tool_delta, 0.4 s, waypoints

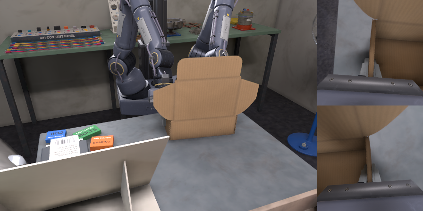R 25 465 743, 8 87 -49, -99 -1 -17, 9. L 238 473 804, 9 82 -56, -99 -1 -16, 8. Base. Camera 495, 0 47 88, 100 1 0

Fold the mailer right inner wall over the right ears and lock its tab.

R499499502501500500499 L499497506500503500498 B500500500
